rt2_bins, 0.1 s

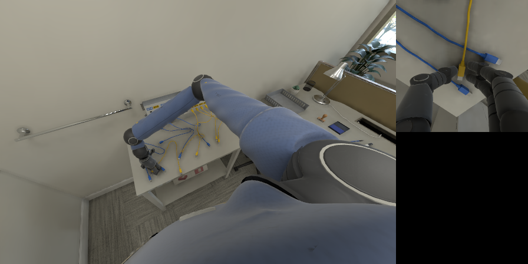R 602 74 22, 0 0 -100, -75 -66 0, 19, tips 0 -21 176, 15 20 178, -15 20 178. Base. Head -27 51. Camera 124 -38 911, 56 -28 -78, -45 -89 0

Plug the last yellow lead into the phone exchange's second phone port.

0 128 128 131 128 128 128 214 128 127 128 128 128 128 128 129 128 128 128 128 128 128
